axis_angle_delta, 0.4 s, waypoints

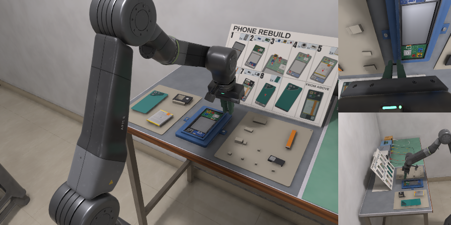R 634 -87 49, 28 -2 -96, 1 100 -2, 11. Base. Camera -126 -405 602, 65 50 -57, 58 -82 -6

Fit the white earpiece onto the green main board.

position: 0.1 3.3 -0.8; rotation: 0.06 1.00 0.02 17.3; gripper: 0.9
base: 0.0 0.0 0.0
